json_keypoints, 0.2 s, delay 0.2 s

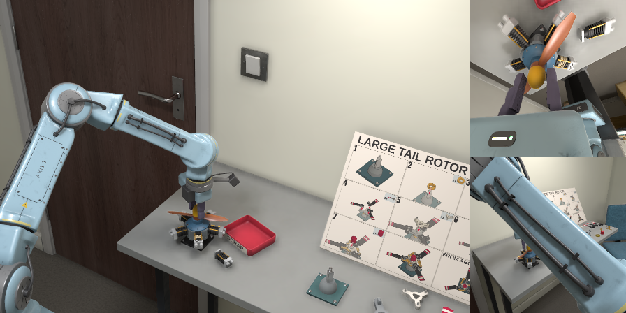R 581 -138 105, 1 0 -100, -45 -89 0, 36. Camera -462 -842 1092, 73 42 -54, 51 -86 2
{"arm": {"points": [580.8, -138.2, 224.6, 594.0, -113.2, 104.7, 569.0, -162.9, 104.5]}}

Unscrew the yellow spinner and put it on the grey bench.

{"arm": {"points": [575.5, -130.7, 223.7, 601.6, -118.9, 103.9, 550.6, -141.0, 103.5]}}
